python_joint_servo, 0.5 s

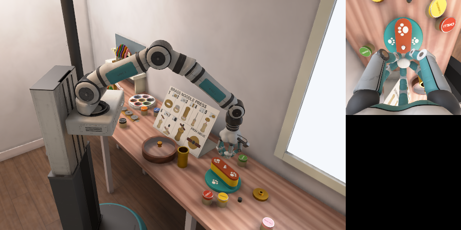R joints 5 54 75 0 52 -164, 708 -53 181, -1 0 -100, -93 36 0, 27, tips 0 -20 147, 20 -7 146, 13 18 146, -13 17 146, -19 -7 147. Torso joints 860. Base. Camera 427 -1064 1004, 0 85 -52, 100 2 4
arm.servo_j([0.082, 0.936, 1.306, -0.001, 0.902, -2.859])
arm.gripper.move(0.027)
arm.move_thumb(0.000, -0.020, 0.147)
arm.move_index(0.020, -0.007, 0.146)
arm.move_middle(0.013, 0.018, 0.146)
arm.move_ring(-0.013, 0.017, 0.146)
arm.move_little(-0.019, -0.007, 0.147)
torso.move(0.860)
base.move(0.000, 0.000, 0.000)

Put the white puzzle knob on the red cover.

arm.servo_j([0.087, 0.941, 1.300, 0.003, 0.895, -2.871])
arm.gripper.move(0.012)
arm.move_thumb(0.000, -0.009, 0.141)
arm.move_index(0.005, -0.002, 0.138)
arm.move_middle(0.005, 0.003, 0.138)
arm.move_ring(-0.004, 0.006, 0.139)
arm.move_little(-0.004, -0.002, 0.139)
